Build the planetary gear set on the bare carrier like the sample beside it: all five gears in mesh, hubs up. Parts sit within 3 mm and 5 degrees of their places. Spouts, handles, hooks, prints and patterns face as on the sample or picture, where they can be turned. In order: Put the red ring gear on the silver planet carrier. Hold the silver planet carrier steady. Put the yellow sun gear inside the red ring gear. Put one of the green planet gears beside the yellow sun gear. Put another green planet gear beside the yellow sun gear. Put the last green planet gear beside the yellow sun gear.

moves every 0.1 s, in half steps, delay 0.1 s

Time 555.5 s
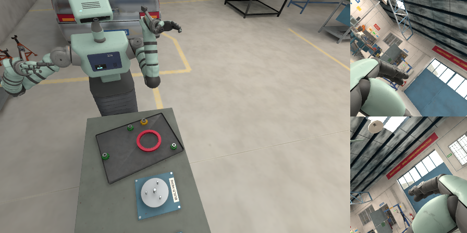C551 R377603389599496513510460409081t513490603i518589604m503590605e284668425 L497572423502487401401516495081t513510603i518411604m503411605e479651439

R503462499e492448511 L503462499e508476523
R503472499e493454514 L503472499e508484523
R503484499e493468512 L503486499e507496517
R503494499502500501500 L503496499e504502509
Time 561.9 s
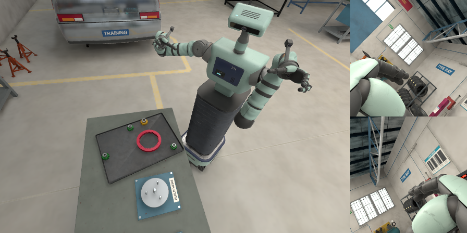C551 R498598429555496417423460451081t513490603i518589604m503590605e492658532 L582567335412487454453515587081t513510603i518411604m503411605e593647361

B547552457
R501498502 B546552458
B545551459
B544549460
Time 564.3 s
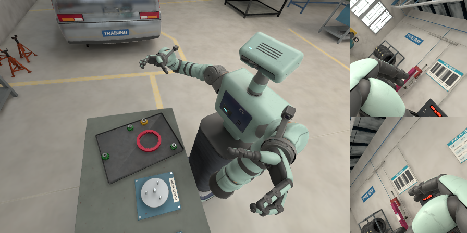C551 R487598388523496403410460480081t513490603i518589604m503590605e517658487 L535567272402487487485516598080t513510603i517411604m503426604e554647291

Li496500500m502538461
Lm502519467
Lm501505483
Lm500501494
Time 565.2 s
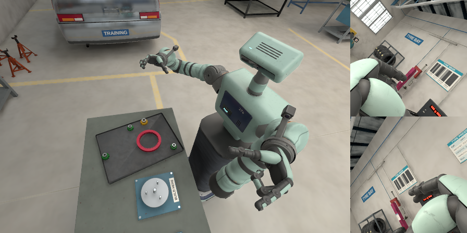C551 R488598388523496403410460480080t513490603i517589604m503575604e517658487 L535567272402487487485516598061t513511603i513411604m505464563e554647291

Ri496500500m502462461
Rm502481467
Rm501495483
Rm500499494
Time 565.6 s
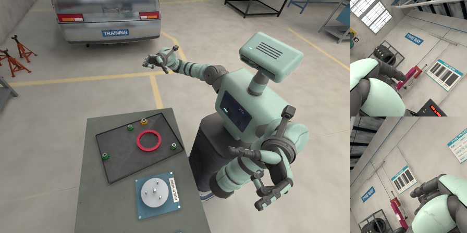C551 R488598388523496403410460480061t513490603i513589604m505537566e517658487 L535567272402487487485516598061t513511603i513411604m505464563e554647291

hold
hold
R507494500498496496500
R514490500491490489500e500502500
R519486501485484480500e501504498
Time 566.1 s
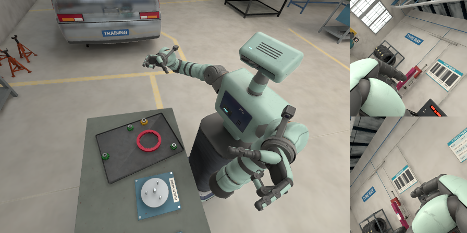C551 R488597388525494403410462479061t513489603i513589604m505537563e517658487 L535567272402487487485516598061t513511603i513411604m505464563e554647292

R525482502480476469500e501506498
R529476507472468459500e504508498
R532470514467462449500e504512498
R528464519461454440500e504512498
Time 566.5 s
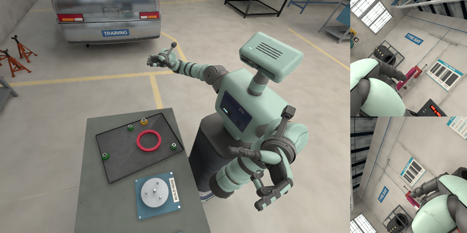C551 R494592390539468414408482465061t513489603i513589604m505537563e518660487 L535567272402487487485516598061t513511603i513411604m505464563e554647291

R521460526456448429500e503514495
R510460536453444420500e507516497
R497464544448438412500e508520496
R480470547444434404500
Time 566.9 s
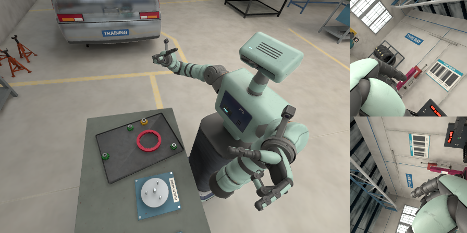C551 R496583398534421450429513431061t513489603i513589604m505537563e520663487 L534567272402487487485516598061t513511603i513411604m505464563e554647291

R460484545441430398500
R441506540440428389500
R425530529440428385500
R413558514439432379500
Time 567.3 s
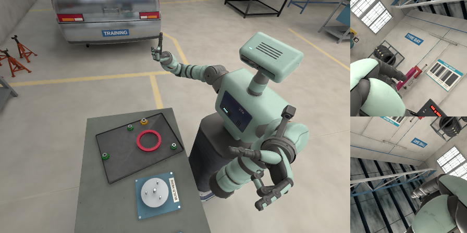C551 R483581409471404496488508401061t513489603i513589604m505537563e522667486 L535567272402487487485516598061t513511603i513411604m505464563e554647291

R410588497440436375500
R417614480440440370500
R431636466443446367500
R454650454447454368500
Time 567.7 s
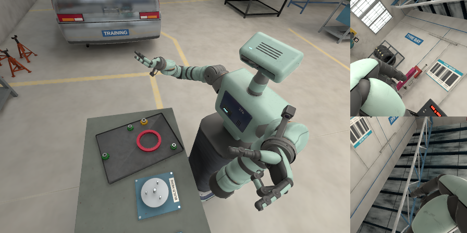C551 R461606408405470496518454413061t513489603i513589604m505537563e523671484 L535567272402487487485516598061t513511603i513411604m505464563e554647291

R480656450452462368500
R509652448458468370500
R534640450464476374500
R552624455470482381500
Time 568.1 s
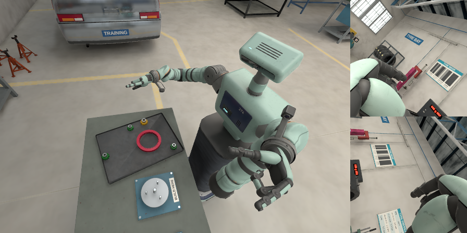C551 R458643396425556466475427436061t513489603i513589604m505537563e524673483 L535567272402487487485516598061t513511603i513411604m505464563e554647292

R565606462476488389500e499502497
R572588469483490399500e499506494
R574572476490492411500e498504496
R570554482495494422500e498502496
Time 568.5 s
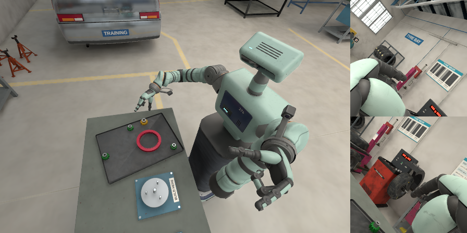C551 R475668388489585449430457443061t513489603i513589604m505537563e524675482 L535567272402487487485516598061t513511603i513411604m505464563e554647292

R562538487497494433500e498502496
R554528491500496447500e498502496
R543518493501498460500e497502498
R529508496501498474500e497500498
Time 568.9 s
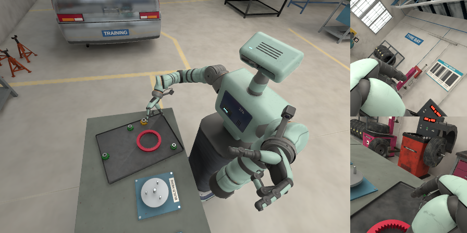C551 R489676385530580448420492441061t513489603i513589604m505537563e524675481 L535567272402487487485516598061t513511603i513411604m505464563e554647292

R516502498500498486500
R507498500
hold
hold
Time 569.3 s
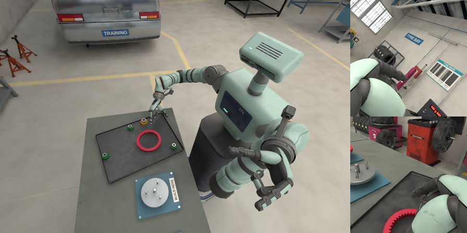C551 R492677385539576448420500440061t513489603i513589604m505537563e524675482 L535567272402487487485516598061t513511603i513411604m505464563e554647291

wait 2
R503496499
R506494499
hold
R503496499
hold
Ri500498501 Li500502501
R503502499t500506501i500490501 L501502503500502500500t500494501i500510501
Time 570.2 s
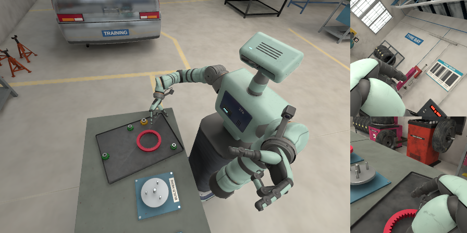C551 R492677385539576448420500440061t513489603i513589604m505537563e524675482 L535567272402487487485516598061t513511603i513411604m505464563e554647291

R503510499t500511501i500488501 L497508508499504497500t500489501i500512501
R504524498t500512501i500489500 L492522516497506493500t500488501i500511500
R506540499t500512500i500489500 L485538526497510491500t500488500i500511500
R506556499t500512500i500487500e531538490 L476552535496514488500t500488500i500513500e516552501
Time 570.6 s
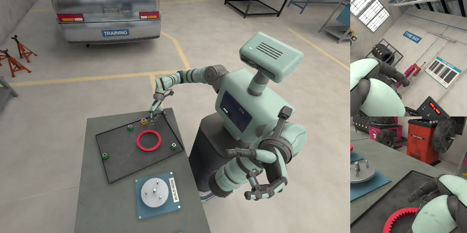C551 R492682384539576448420500440042t513501605i513575605m505537563e527678481 L532571275401491491489517598042t513499605i513425605m505464563e554652294

R506568499t500512500i500488500e539546485 L470564545493518486500t500488500i500512500e528562495
R505568496t500511500i500495500e536540486 L468572548492520483500t500489500i500505500e532564495
R504560498t499500500e531530487 L466574550493522481500t500501500e537562491
R503542499t500502499i500494499m500500499e523522491 L465576549493522481500t500498499i500506499m500500499e538560497
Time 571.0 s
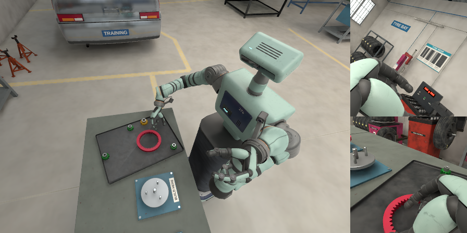C551 R493697384539576448420500440023t513514605i513563605m505537562e535687478 L525586285400502504504523597023t513486605i513437605m505464562e561665293

R503524499t500501500i500498500m501500500e512514493 L465576549493522481500t500499500i500502500m500499500e535558505
R503512499t500504500i500499500m500500501 L464574550493522481500t500496500m500500501e533554508
R502502501t500505500i500496500m499500500 L464574550492520483500t500496500i500503500m500500501e536550507
R502498501t501511498i501489498m500500498 L464574550492520483500t500490498i501510498m500500498e537546506
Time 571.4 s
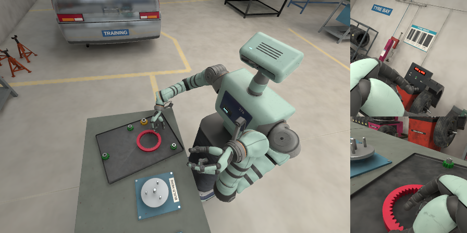C551 R493702384539576448420500440020t513516604i513561605m505536563e537689478 L516604297403516519523526594021t513484604i513439605m505463563e568677294

Rt500502500i500499500m500500499 L464574550495522482500t500498500i500502500m500500499e537540503
Rt500498501i500505501m500500501 L464574550495522482500i500496501e535534502
L464574550493522481500i499494501m500500501e532528502
L465574549493522481500t500502500e529524500
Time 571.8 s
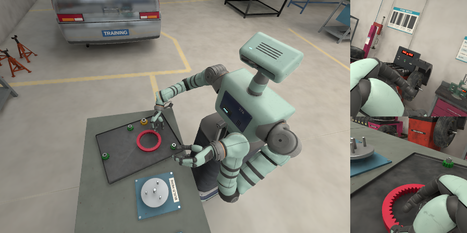C551 R493702384538577448420500440016t513519605i513559605m505536562e537689478 L508622309410530532540526588016t513481604i513441605m505464562e576685296

Rt500499500 L464574550492520483500t500501500e526520498
L462574549492520483500
L462572549493522481500
L461574551493522481500
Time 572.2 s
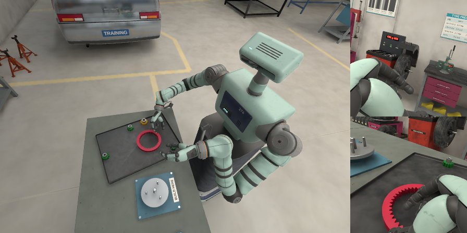C551 R493702384538577448420500440019t513518605i513561606m505536563e537689478 L499639321421544544557524579018t513482604i513439605m505463562e580689296

L461574551492520483500
L464574550492520483500e501498498
L464574550492522483500
L462572549492522483500
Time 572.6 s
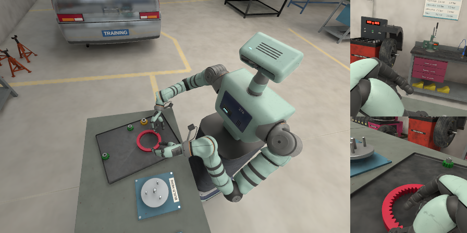C551 R493702384538577448420500440019t513518605i513561606m505536563e537689478 L491657333436556552571519567019t513482604i513439605m505463562e581689297

L459572550493520481500
L459572550493520481500
L461574551492520483500
L460572552493518486500e469480510
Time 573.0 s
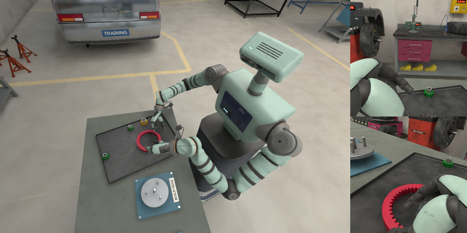C551 R493702384538577448420500440019t513518605i513561606m505536563e537689478 L482674344453567558583511554019t513482604i513439605m505463562e576688300

L459570554495518487500e460464499
L457566556495516487500e451454498
L457564553496514488500e449456514
L459556550497510491500e457470531
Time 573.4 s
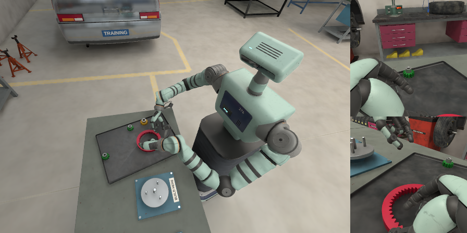C551 R493702384538577448420500440019t513518605i513561606m505536563e537689478 L473691357468574560590504543019t513482604i513439605m505463562e567680302

L465544544497508493500
L476532532496506495500
L487516520
L493506510
